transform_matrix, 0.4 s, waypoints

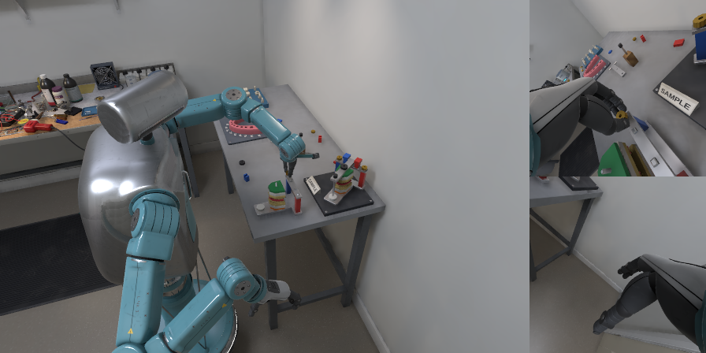R 318 -395 111, -9 0 -100, 100 0 -9, 96, tips 15 -12 123, 21 106 124, 4 106 125. L 543 115 126, 0 0 -100, -12 -99 0, 14, tips 15 -32 125, 24 -59 125, 7 -62 125. Base. Camera 200 -837 963, 19 74 -65, 96 -28 -4
right matrix: -0.001 0.996 -0.089 0.318 1.000 0.001 0.002 -0.395 0.002 -0.089 -0.996 0.111; gripper: 0.096; thumb: 0.015 -0.012 0.123; index: 0.021 0.106 0.124; middle: 0.004 0.106 0.125
left matrix: 0.993 -0.120 -0.002 0.543 -0.120 -0.993 0.002 0.115 -0.002 -0.002 -1.000 0.126; gripper: 0.014; thumb: 0.015 -0.032 0.125; index: 0.024 -0.059 0.125; middle: 0.007 -0.062 0.125
base: 0.000 0.000 0.000

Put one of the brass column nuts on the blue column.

right matrix: -0.001 0.996 -0.089 0.318 1.000 0.001 0.002 -0.395 0.002 -0.089 -0.996 0.112
left matrix: 0.993 -0.120 -0.001 0.543 -0.120 -0.993 0.002 0.115 -0.001 -0.002 -1.000 0.116; gripper: 0.000; thumb: 0.016 -0.045 0.121; index: 0.023 -0.053 0.123; middle: 0.006 -0.056 0.123
